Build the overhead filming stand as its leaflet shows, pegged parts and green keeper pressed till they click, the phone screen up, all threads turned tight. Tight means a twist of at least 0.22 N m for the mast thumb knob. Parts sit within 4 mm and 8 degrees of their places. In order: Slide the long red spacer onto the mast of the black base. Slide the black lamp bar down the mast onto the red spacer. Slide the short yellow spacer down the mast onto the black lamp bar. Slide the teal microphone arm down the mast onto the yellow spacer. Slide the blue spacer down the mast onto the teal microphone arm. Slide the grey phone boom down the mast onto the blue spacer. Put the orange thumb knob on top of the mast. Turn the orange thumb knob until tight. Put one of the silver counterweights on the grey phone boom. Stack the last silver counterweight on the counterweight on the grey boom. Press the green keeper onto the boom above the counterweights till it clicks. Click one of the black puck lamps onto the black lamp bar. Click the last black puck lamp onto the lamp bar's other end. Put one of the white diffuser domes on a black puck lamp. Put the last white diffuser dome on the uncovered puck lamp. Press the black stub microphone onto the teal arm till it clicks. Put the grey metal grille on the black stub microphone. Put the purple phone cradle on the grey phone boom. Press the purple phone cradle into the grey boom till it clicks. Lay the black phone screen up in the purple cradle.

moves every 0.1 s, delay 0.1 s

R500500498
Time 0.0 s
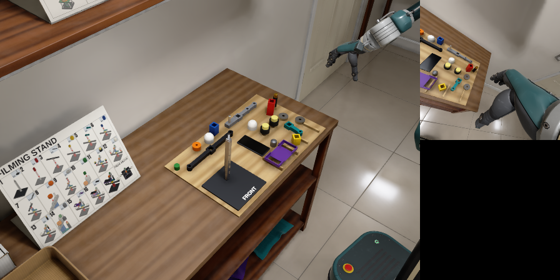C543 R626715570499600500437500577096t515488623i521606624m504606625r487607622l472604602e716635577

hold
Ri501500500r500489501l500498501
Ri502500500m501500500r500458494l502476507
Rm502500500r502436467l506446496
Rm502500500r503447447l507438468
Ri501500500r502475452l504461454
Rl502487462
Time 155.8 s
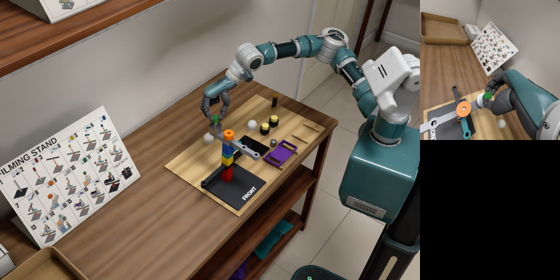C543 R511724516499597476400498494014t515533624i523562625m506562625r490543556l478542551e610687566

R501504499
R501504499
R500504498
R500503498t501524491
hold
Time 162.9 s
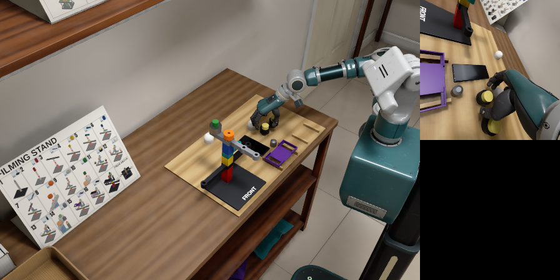C543 R564782570500600501401500484051t515514624i523580626m506580625r490540566l479539559e665708570

Rt500503500i500498500m500499500
Rt501514496i499494498m500495498r500500498l500501499
R501499499t503528492i499489497m500489496r500500497l500500497
Rt504533488i498484495m499484494l501500497
Rt503531489i498484495r500500497l501500497
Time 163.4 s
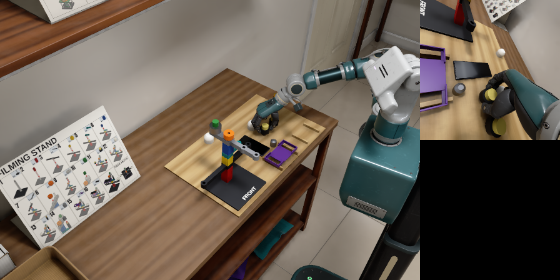C543 R564785570500600501401500484033t515524624i524572625m506572625r490540564l479539558e664709570

Rt503532488i498481495m499482494r500500497l501501498
Rl500500498
Rt503532488r500500497l500500498
Rl500500498
R500499498
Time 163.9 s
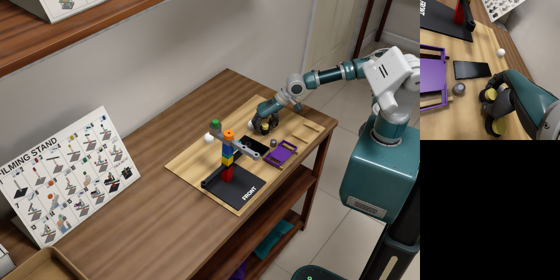C543 R564785570500600501401500484032t515524624i524571625m505571625r490540560l479539554e664709570

R499499498i498482495m500484494r500501497l500501498
Rt503531489i498483495
hold
Rt503530490i498484496m500485495r499501499l500501499
Rt503529490
R500493498i498485496m500486495r499502499l500501499
R500482498t502528491
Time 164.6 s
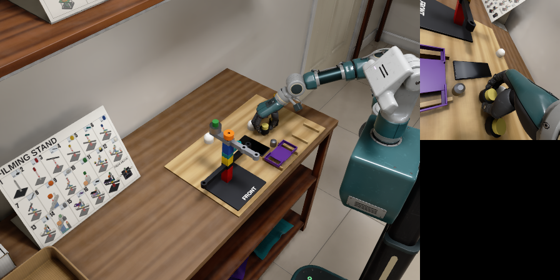C543 R563785570500600501401500484032t515524624i524571625m506571625r490541557l478541551e664709570

R497470492
R491462481500501500500
R484465468500502500500e492492503
R479475457500503500500e481493506
R475482451500503500500t503527491e472494507
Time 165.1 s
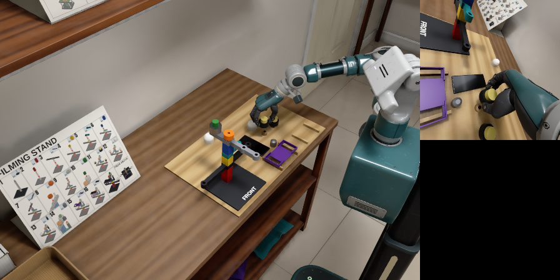C543 R560770562500600501401500486032t514524624i524571625m506571625r490543556l478542551e664706570

R474484450500503500500m500487495
R476485452500503500500
R479487455499503500500t503528491m500486495
R483489464
R489493476500501500500
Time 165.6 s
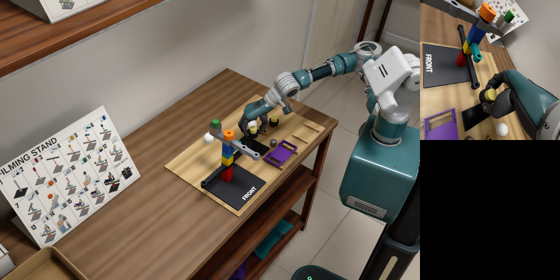C543 R546761537500600501400500491032t515524624i524571625m506571625r490543556l478542551e645704573

R494496486500501500500
R497498492
R499499496
hold
hold
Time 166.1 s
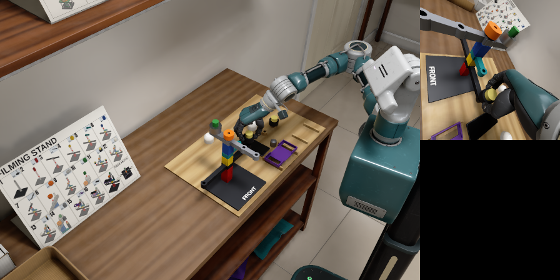C543 R542759530500600501400500492032t515524624i524571625m506571625r490543556l478542551e638704573

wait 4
R501502498501500501500
R501504498
R501504499
R500503499
R500504499
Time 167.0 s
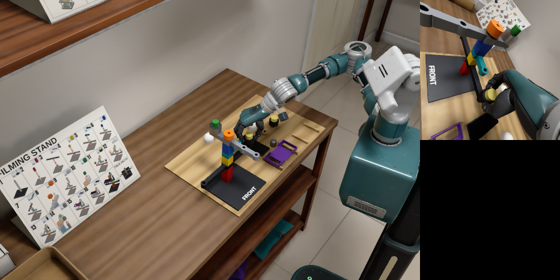C543 R543761530499600501400499492032t515524624i524571625m506571625r490543556l478542551e638704573

R500504499
R501503499e501498501
R501502498
R500501498
hold
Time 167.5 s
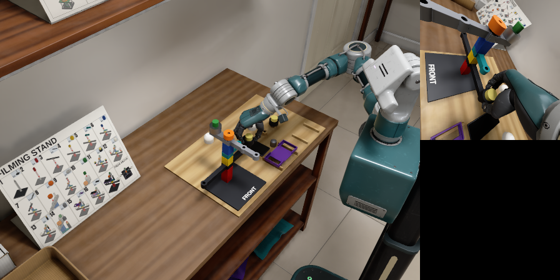C543 R543763530499600501400499492032t515524624i524571625m506571625r490543556l478542551e638704573

hold
hold
R501501498t505541482i497478493m499479491
R501503498t507547477i497474491m499476489
R501506499t507549475i496472490m499474488
R500508499
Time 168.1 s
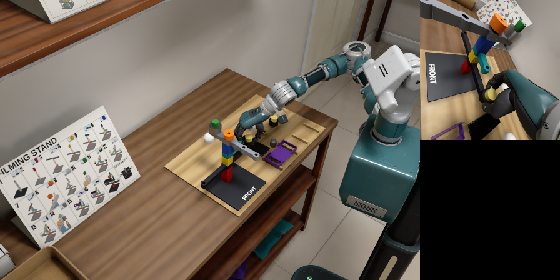C543 R543764530499600501400499492031t515524624i524571625m506570625r490543556l478542551e638705573

R501510499i496472490
R501514499
R501517499
R501520499
R501521499
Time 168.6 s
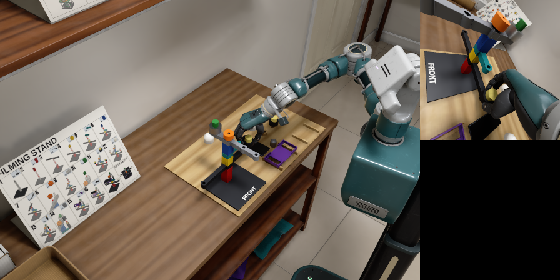C543 R543765530497600502400497492031t515524624i522571625m504570624r490543556l478542551e638706573

R502520499
R501515500
R501509500
R501504499
R501501499
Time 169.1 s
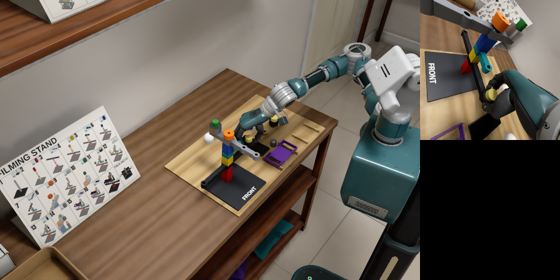C543 R543765530498600501400498492031t515524624i522570625m504569624r490543556l478542551e638706573

R501500499
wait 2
Rt503528491i500486497m501487496
R500500499t500499500i500499500m500499500
Ri500501500m500501500
Rt500499500i499501500m500501500
Rt500499500i499502500m500502500
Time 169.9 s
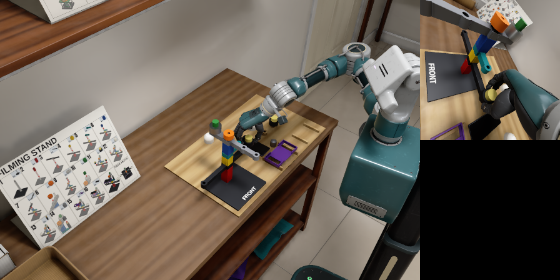C543 R542765530499600501400499492035t515521624i523572625m504571625r490543556l478542551e638705573

Rt500498500i499503500m500502500
Rt500490500i500509500m500509500r500499504l500499503
Ri501511500m501511500
Rt500494500i502507500m502508500r500498507l501498506
R501499498i501501500m502502500l501499503
Rt500501500i501497500m501498500r500501503l500500502
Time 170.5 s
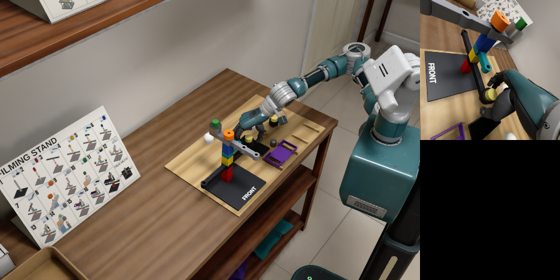C543 R543765530499600501400499492055t515512624i523583625m505582625r490541560l478540554e638706573

Rr500500502l500500502
Rr500500502
hold
Rl501500502
R501492500r500499501
R502478501
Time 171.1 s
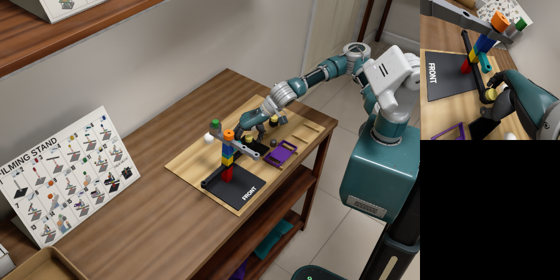C543 R543765530499600501400499492052t515513624i524580626m506580625r490541565l478540558e638706573

R507469510t500498500i500502500m500502500l500499501
R516469525500499500500
R525480539500498500500
R530498547500498499500
R531511550500497499500
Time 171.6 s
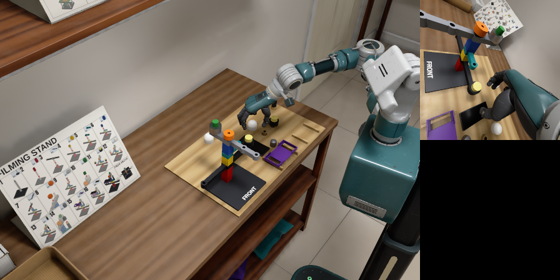C543 R549752541499600501400499491055t515512624i524582625m506582625r490540566l478539560e651702573

R530516550
R530516550500498500500
R531516550500497500500
R529520546501497499500
R525528539501498499500
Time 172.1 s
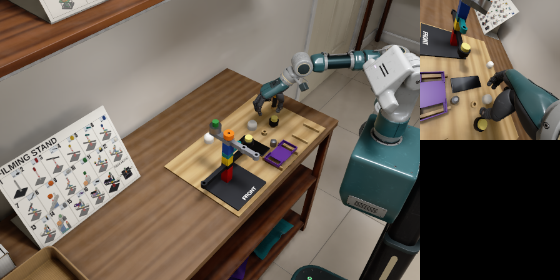C543 R566760569499600500401499487056t515511624i524582625m506582625r490540566l478539560e671705568

R517531527500498500500
R509527514
R503519504
R501510499
R500504498501500500500
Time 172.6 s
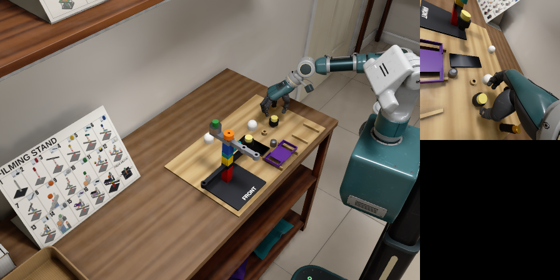C543 R574773582500600500401500484056t515511624i524582625m506582625r490540566l478539560e674706567

hold
hold
hold
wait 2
R500509498
R501519498t500503500i500497500m500498500
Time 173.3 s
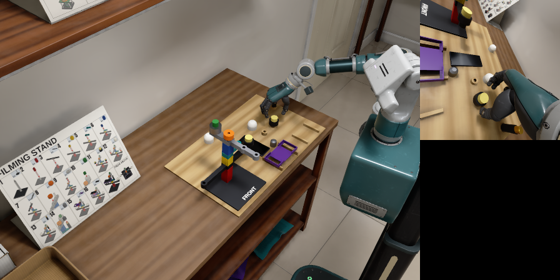C543 R574775582500600501401500484056t515511624i524582625m506582625r490540566l478539560e674706567

R501522499t500509500i500492500m500492500
R500519499t500512500i500488500m500488500
R500511499t500511500i500488500m500488500
Rt500503500i500498500m500499500
Rt501514497i499494498m500495498r500501498l501501498
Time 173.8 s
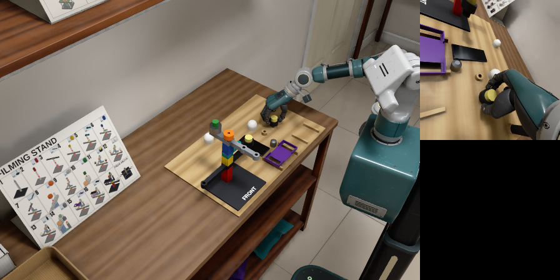C543 R574785582500600501401500484036t515521624i524572626m506572625r490540566l478539560e671708568

Rt503527492i499489497m500490496r500500497
Rt504533488i498483495m500484494l501500497
Rt503531489r500500497l501500497
Rt503532488i498481495m499482494r500500497
Rl501500498
R500497498r500500497l500500498
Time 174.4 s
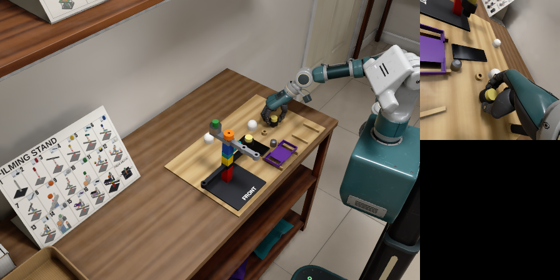C543 R574785582500600501401500484032t515524624i524571625m506572625r490540562l479539556e671708568

R500486498m500483494l500500498
R498472496
R491460486t503531489i497483495m500485494r500501498l500501498
R483454475500501500500t503530490i497484496m500485495r500501498
R475458464t503529490l500501498
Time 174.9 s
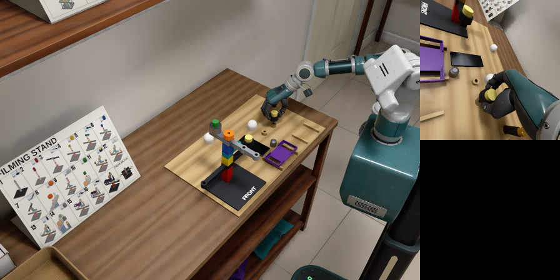C543 R573777581500600501401500484032t515524624i525570625m506571625r490540559l479539554e673707567

R470465457500501500500m499486495r500501499
R468468454500501500500t503528491i498484496r500501499l500501499
R468468454500501500500i498485496e468494510
R468468453500501500500e464492510
R468468453t503527492r499501499e460490507
